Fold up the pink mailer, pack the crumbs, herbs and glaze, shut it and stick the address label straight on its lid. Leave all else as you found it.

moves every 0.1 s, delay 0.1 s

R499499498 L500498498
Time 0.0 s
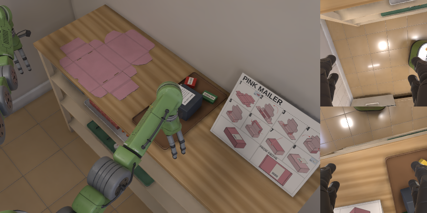C553 R511769415500600500448500585126t518426647i518574647m482574647r482426647e468722352 L341782530500600500553500415126t518574647i518426647m482426647r482574647e358733455

R499497498 L500496498
R499491498e501492502 L500491497e500491501
R500484498e501484502 L499483497e500483500
R500478498e501478502 L499476497e500477501
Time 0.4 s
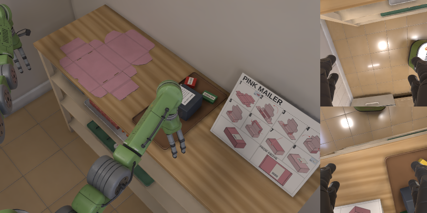C553 R511766415500600500447500585126t518426647i518574647m482574647r482426647e468721352 L341779530500600500553500415126t518574647i518426647m482426647r482574647e358732456

R499474498e501475502 L500473497e500476501
R499475498e500476502 L500475497e500477501
R499477498e500478502 L500477498e500477501
R499479498e500480502 L500479498e500478501
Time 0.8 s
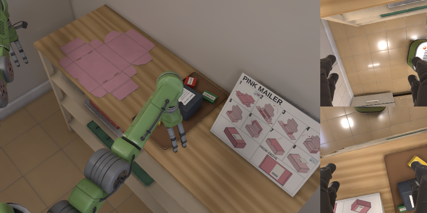C553 R511756415500600500447500585126t518426647i518574647m482574647r482426647e468711352 L341769530500600500553500415126t518574647i518426647m482426647r482574647e358722456

R500480499e500480502 L500479498e500479501
R500482498e501481502 L500480497e500480501
R499481498e500481501 L500480497e500480500
R499481498e500481501 L500481497e500479500
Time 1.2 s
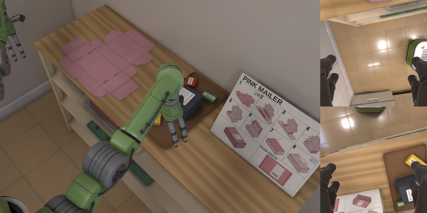C553 R511748415500600500447500585126t518426647i518574647m482574647r482426647e468702352 L341760530500600500553500415126t518574647i518426647m482426647r482574647e358714456

R499482498e500481502 L499481497e500478500
R499486498e500484501 L499485497e500480500
R499492498 L500492498e500487500
hold
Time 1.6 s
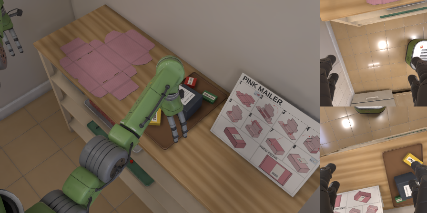C553 R511741415500600500448500585126t518426647i518574647m482574647r482426647e468694352 L341754530500600500553500415126t518574647i518426647m482426647r482574647e358705455

hold
hold
hold
R501508484 L513499488500507500500
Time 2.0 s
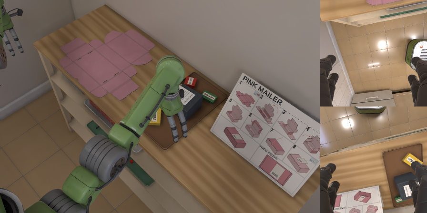C553 R511741415500600500448500585126t518426647i518574647m482574647r482426647e468694352 L341754530500600500553500415126t518574647i518426647m482426647r482574647e358705455

R503519469 L528501478500515500500
R505526459 L539503471500519500500
R507527456 L543503470500521500500
R506525460 L540504472500519500500
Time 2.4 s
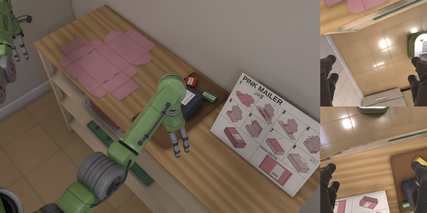C553 R513750402500600500447500585126t518426647i518574647m482574647r482426647e466702344 L353755522500600500532500405126t518574647i518426647m482426647r482574647e364716450

R504521467500500500500 L533503476499517500500
R502521469 L531503478499516500500
R503524464 L535504476499518499500
R505528458 L541505472499521499500
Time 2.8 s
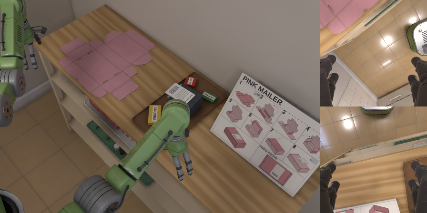C553 R515760388500600501447499585126t518426647i518574647m482574647r482426647e463712333 L369757512499600501507501400126t518574647i518426647m482426647r482574647e372722441

R506530455 L545504469499522500500
R506529455 L545503469500522500500
R505525461 L545503470500523500500
R504519470 L544504471499522500500
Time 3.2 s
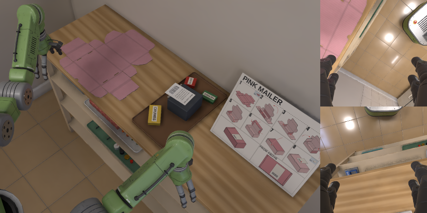C553 R518773369500600501447499585126t518426647i518574647m482574647r482426647e459722321 L389759500500600501473500404126t518574647i518426647m482426647r482574647e380725429

R502511483 L543505471499522499500
L543505472499522499500
Re500496501 L544505472499522500500
L544505471499522500500
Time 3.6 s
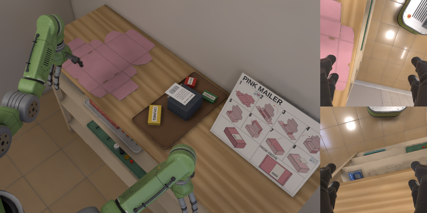C553 R519777363500600500447500585126t518426647i518574647m482574647r482426647e457725317 L408762488499600500442500418126t518574647i518426647m482426647r482574647e387727419

L544504470500522499500
L544505469500522499500
L544504470500522499500
L544504470499523499500
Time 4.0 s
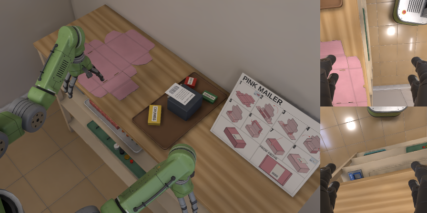C553 R519777363500600500447500585126t518426647i518574647m482574647r482426647e457724317 L428764475499600500418500442126t518574647i518426647m482426647r482574647e393728412

L544504471499523500500
L544505471500522500500
L543505471500522499500
L543504470499522499500
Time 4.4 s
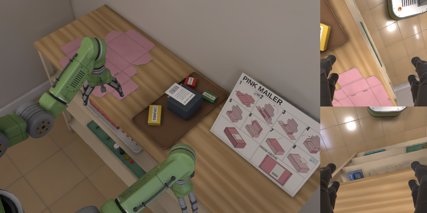C553 R519777363500600500447500585126t518426647i518574647m482574647r482426647e457724317 L448767463499600500404499473126t518574647i518426647m482426647r482574647e400729408

L544503471499522499500
L544504471500522499500
L544505470500522499500
L543504471500522499500
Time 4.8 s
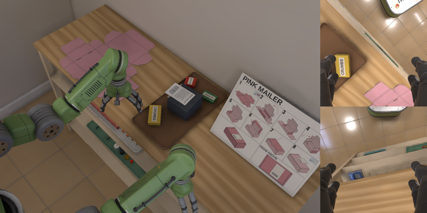C553 R519777363500600500448500585126t518426647i518574647m482574647r482426647e457724317 L468769451499600500400499507126t518574647i518426647m482426647r482574647e409730406

L543504471500522499500
L543504471500522499500
L543504471500522499500
L543504471500522499500
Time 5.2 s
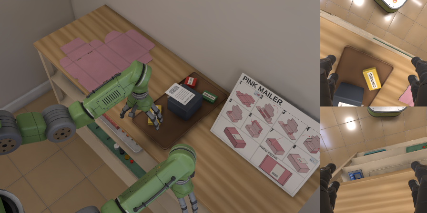C553 R519777363500600500448500585126t518426647i518574647m482574647r482426647e457724317 L485771440499600500407499536126t518574647i518426647m482426647r482574647e420728403

L543504472500522499500
L544504472500522498500
L543504472500522498500
L541504472500521499500
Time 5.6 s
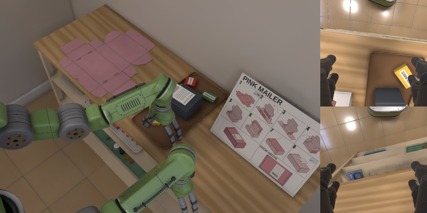C553 R519777363500600500448500585126t518426647i518574647m482574647r482426647e457724317 L507774426499600500427499568126t518574647i518426647m482426647r482574647e434722401

L536503476499518499500
L528502482499514498500
L514500491500508498500
L503499499
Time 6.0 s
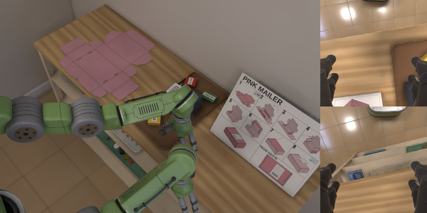C553 R519777363500600500448500585126t518426647i518574647m482574647r482426647e457724317 L522776416499600499446500584126t518574647i518426647m482426647r482574647e447711398

L498499501
hold
L497499501500500500500
hold
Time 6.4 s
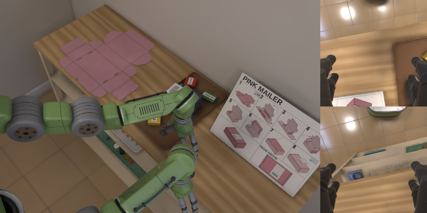C553 R519777363500600500448500585126t518426647i518574647m482574647r482426647e457724317 L523775416500600500447500585126t518574647i518426647m482426647r482574647e447710397

hold
R498499499
hold
hold
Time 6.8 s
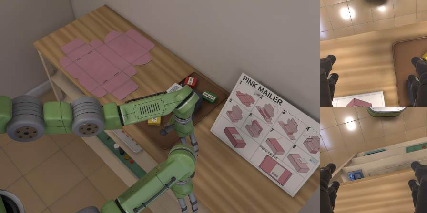C553 R519777363500600500448500585126t518426647i518574647m482574647r482426647e457724317 L523776416500600500447500585126t518574647i518426647m482426647r482574647e447710397

hold
hold
B501504501
B502510502
B504517504
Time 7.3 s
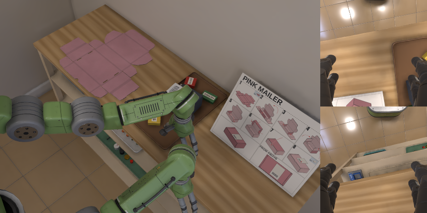C553 R519777363500600500447500585126t518426647i518574647m482574647r482426647e457724317 L522775417500600500447500585126t518574647i518426647m482426647r482574647e447710398

B506524506
B508530507
B509537508
B510543510
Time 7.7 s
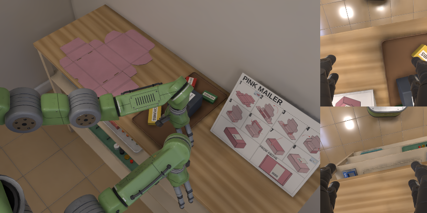C553 R515777375500600501446499584126t518426647i518574647m482574647r482426647e454724328 L518775428500600500446500584126t518574647i518426647m482426647r482574647e443710409

B511548511
B512552512
B513556513
B514559514
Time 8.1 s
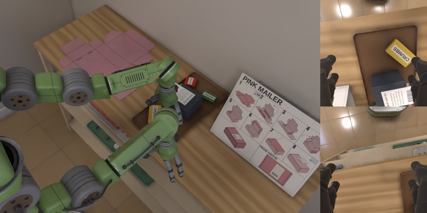C553 R507777399500600500443500582126t518426647i518574647m482574647r482426647e447724350 L508775453500600500443500582126t518574647i518426647m482426647r482574647e433710430

B514562514
B515565515
B515567515
B515567516
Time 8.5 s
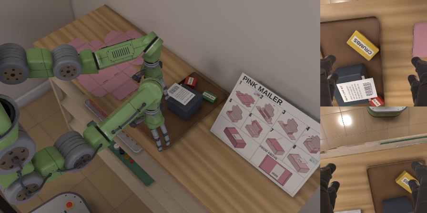C553 R494777431500600500440500580126t518426647i518574647m482574647r482426647e437724379 L493776485500600500439500580126t518574647i518426647m482426647r482574647e420710459

B515566516
B516566515
B515565514
B514562514
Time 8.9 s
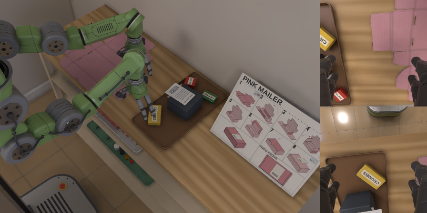C553 R479777465500600500436500577126t518426647i518574647m482574647r482426647e424724410 L475775518500600500436500577126t518574647i518426647m482426647r482574647e403710489

B514558514
B513555513
B512551512
B511547511
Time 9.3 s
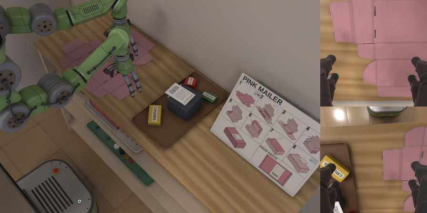C553 R464777494500600500433500574126t518426647i518574647m482574647r482426647e412724437 L458776548500600499433500574126t518574647i518426647m482426647r482574647e388710515

B510541509
B508535508
B506528507
B505522505
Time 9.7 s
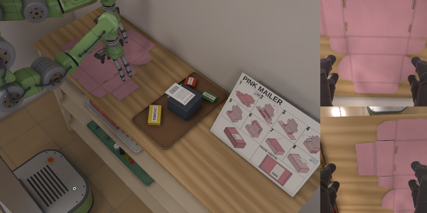C553 R453777515500600500431500572126t518426647i518574647m482574647r482426647e402724456 L445776568500600499430501572126t518574647i518426647m482426647r482574647e376710533

B504515503
B502508502
hold
L500499497
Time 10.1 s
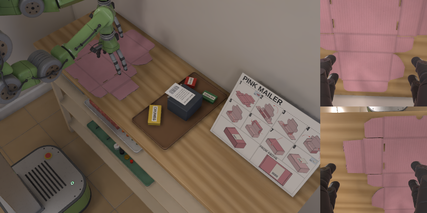C553 R448777522500600500430500571126t518426647i518574647m482574647r482426647e398724463 L440775575500600499430501571126t518574647i518426647m482426647r482574647e371710539

hold
hold
hold
hold
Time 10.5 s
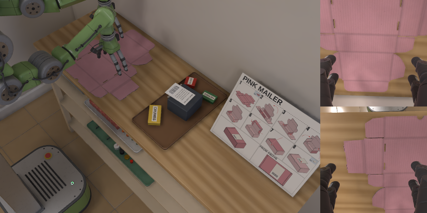C553 R449777521500600500430500571126t518426647i518574647m482574647r482426647e399724463 L441775574500600500430500571126t518574647i518426647m482426647r482574647e371710539

R499511500 L498511500
R500524499 L499524498501500499500
R501533498 L500533497505501495500
R502535498 L501536497509501491500
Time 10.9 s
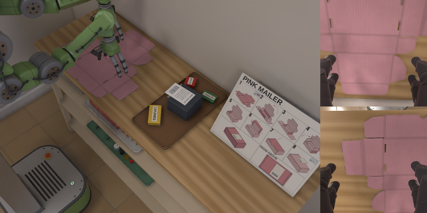C553 R449782522500600500430500571126t518426647i518574647m482574647r482426647e399726463 L440781575500600500430500571126t518574647i518426647m482426647r482574647e372711539

R501532498500501499500 L499534496511501488500
R500524498 L498525497511501488500
R498513499 L497513498507500492500
hold
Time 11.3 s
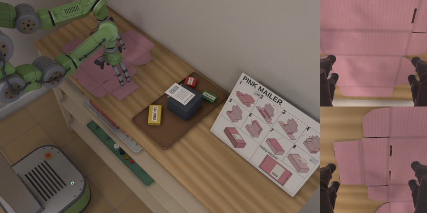C553 R450796521500600500430500572126t518426647i518574647m482574647r482426647e399731463 L441795574514598514431500572126t518574647i518426647m482426647r482574647e362727532

L499500500
hold
R500501500 L500501500501500499500
R503510499 L501509498504500495500
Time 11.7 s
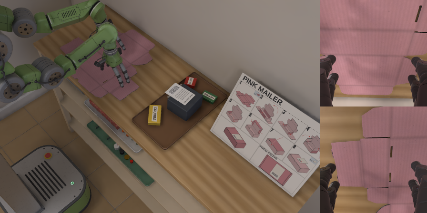C553 R450797521500600500430500572126t518426647i518574647m482574647r482426647e399732463 L441796574517597516431500572126t518574647i518426647m482426647r482574647e360729531

R506519498 L502518496507500492500
R504522498 L501523497
R500522499 L500522499502500498500
R500520500 L500520500
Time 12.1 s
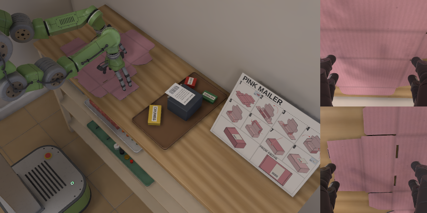C553 R452804521500600500430500572126t518426647i518574647m482574647r482426647e400734463 L443803573524594523430500572126t518574647i518426647m482426647r482574647e357734528

R498517499 L498516499
R493509495 L494509494498500502500
R487507488 L487509489494500506500
R482507484499500501500 L483509486491500509500
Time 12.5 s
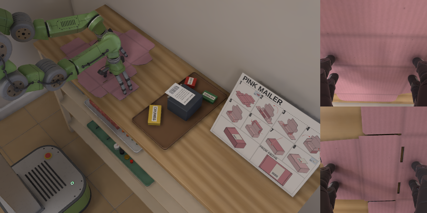C553 R451809520501600501430500572126t518425646i518574646m482574646r482426646e400735463 L443808573524594523430500572126t517576646i518425646m482426647r482574647e359733529

R480507482 L481509485490500510500t502497501i500502501
R479507482 L481509485490500511500t502496502i500503501
R480507482i500498501 L481509485490500511500t503495502i500504502
R482507484 L483508486491500509500i500505502
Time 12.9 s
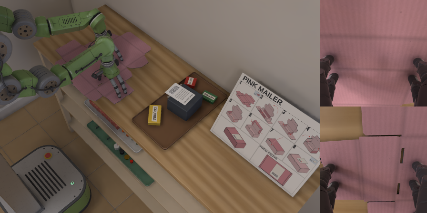C553 R445810515501600501431500572126t518425646i518575646m482575646r482425646e393738457 L437809567511599511431500572126t517577645i518423645m482426647r482574647e361730530

R485507486t501502501r500502501 L485508488492500508500t503494502
R489507490m500499501 L488507492i500506502
R493505494i500497501 Lt501493502
R490492496 L494507497t501494502i500506502
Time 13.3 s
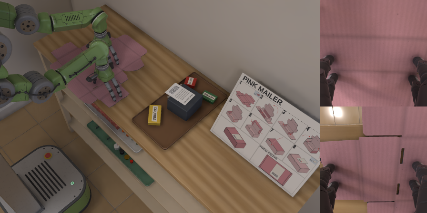C553 R440810510501600501430500572126t518425646i518575646m482575646r482425646e389739452 L433810563501600501431500572126t519575646i518424646m482425646r482574646e364726532

R484479497500500500500t501502501e490493492 Lt500494503i500506503
R471476496503500496500t500501500i500499500m500499500e478495479 Li500507503e500501501
R456485492505500494500t500499500i500501500r500499500 Lt500493503m500501501
R448493490507500493500 Lr500499501
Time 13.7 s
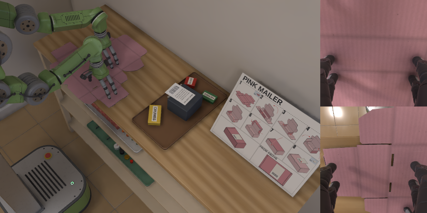C553 R433803509503600502431500572126t519427647i518572647m482574647r482427647e384738446 L433810563501600501431500572126t519575646i518425646m482425646r482575646e364726532

R447495490507500493500 Li500507503
R447498490507500494500m500501500 Lt500493503r500499501
R448502492508500493500 Lt500493502m500502500
R449512495510500489500r500501500 Lt499493502i500508503r500498500
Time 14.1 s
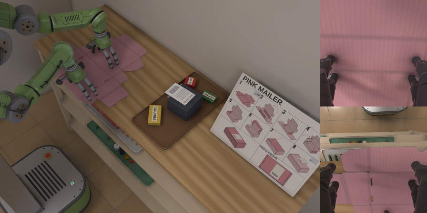C553 R411801504514598512431501572126t519426647i518574647m482574647r482425647e371739426 L432810563501600501431500572126t519575647i518425646m482425647r482574647e364726532

R453522499514500485500
R463533504517500483500
R473540508519499482500 Lm500502501
R486539510517499485500 Lt500492502
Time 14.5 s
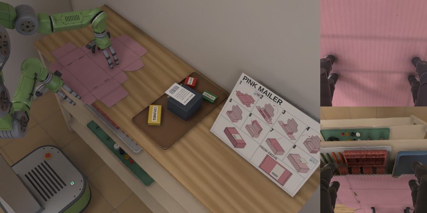C553 R392809504534589530431502573126t519426647i518574647m482574647r482427647e378741410 L432810563501600501431500572126t518575646i518425646m482426646r482574646e364726532

R496532510513499489500
R500518506507499494500 Li500509503
Lt500492503
hold
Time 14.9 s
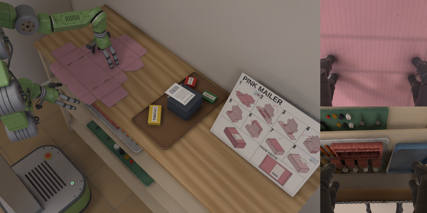C553 R389822508548574546431500572126t519426647i518574647m482574647r482426647e384746413 L432810563501600501431500572126t518574646i518425647m482425646r482574646e364726532

R499500500 Lm500503501r500498501
L495507498
R499499500e500501500 Le498505500
Re501504498 Lt500491503e496512499
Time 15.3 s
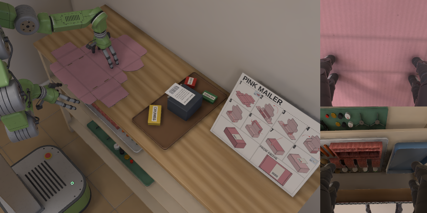C553 R389822508548574546431500572126t519426647i518574647m482574647r482426647e384746413 L432810563501600501431500572126t518575646i518425647m482426646r482574646e364726532

R500500500e501508497 Li500509502e495517498
Re501509497 Le496518498
R499500501e501508498 Lt501491504e497514499
R499500500 Li500509503m500503502
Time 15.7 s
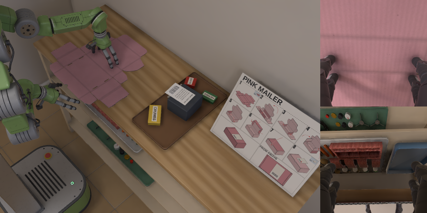C553 R389822508548574546431500572126t519426647i518574647m482574647r482426647e384748412 L432810563501600501431500572126t518574646i518426646m482426646r482574646e363731532

Re500501500 Lr500498502e499504499
hold
hold
R503499506500501500500 Lt500492502i500508503
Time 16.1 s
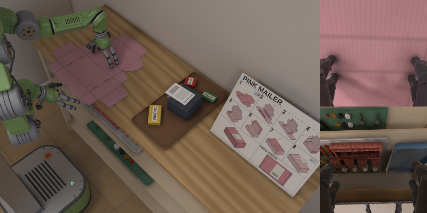C553 R389822508548574546431500572126t519426647i518574647m482574647r482426647e384749411 L432809563501600501431500572126t519574647i518427646m482426647r482574647e363733531

R506495511500502500500 L495508498i500507503m500503501r500498500
R505483509
R503470505
R504462504 Li500506503r500498500
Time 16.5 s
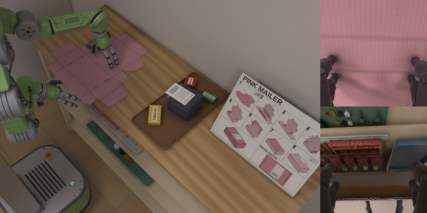C553 R391819511549574545432500573126t519426647i518574647m482574647r482426647e382749413 L432809563501600501431500572126t519573647i518427647m482426647r482574647e363733531

R507458507 Lt500493502
R510457511
R514457514m500499500 Lt500494502
R518458517m500499500 Li500506502m500503500
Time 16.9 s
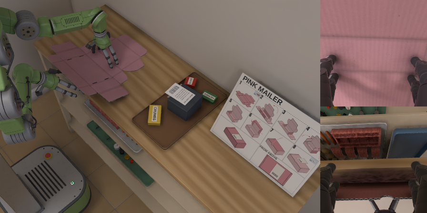C553 R394802514549575546432500573126t519426647i518574647m482574647r482426647e381746411 L432809563501600501431500572126t518573647i518427647m482426647r482573647e363733532

R520461519m500500499
R522465521m500500499e490495520 Li500505502r500499500e497504499
R523469522r500500499
R524474522 Lt501494502m500500501r500500501
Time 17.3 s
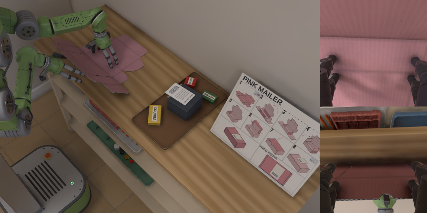C553 R402785522549575546432500573126t519426647i518574647m482573647r482426647e376745417 L432809563501600500431500572126t518573647i518427647m482428647r482573646e363733532

R524477522 Lt501495502
R521482520m500501500r500499500 Li500504502
R518487517 Li500504501
R514491513 Lm500499500
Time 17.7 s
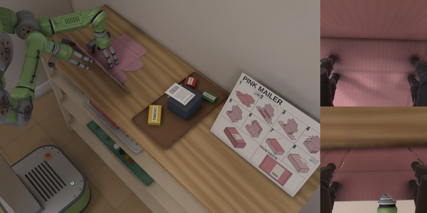C553 R412776530549575546432500573126t519426647i518574647m482573646r482427646e374744428 L432809563501600500431500572126t519573647i518427647m482427647r482574647e363733532

R507496506
R492504493 Lt500496501m500499499
R480512482 Li500503501r500500499
R473519476 Lm500499499
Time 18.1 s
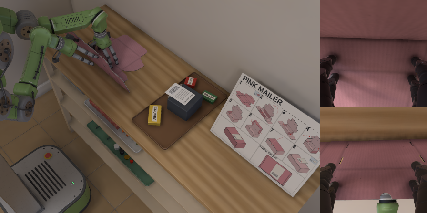C553 R415774533549575546432500573126t519426647i518574647m482574646r482425646e374744430 L432809563501600500431500572126t519573647i518427647m482427647r482574647e363733532

R472524475m500500501
R474528476 Li500503501m500499500
R475530477
R471521475 Lm500498500
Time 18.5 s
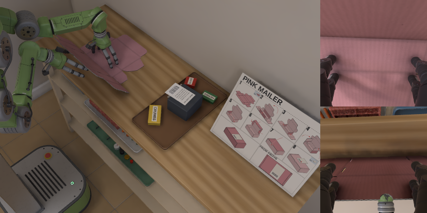C553 R403784523549574546432500573126t519426647i518574647m482575647r482425646e376745418 L432809563501600501431500572126t518573647i518427647m482427647r482574646e363733532

R467507474m500499500 Lt500497502
R475487482501500499500e516499491 Lr500500501
R488472495502500497500e509503499 L496505499t500497501m500499499e498503500
R505471511504500496500e498505507 L496490503i500502501e497500501
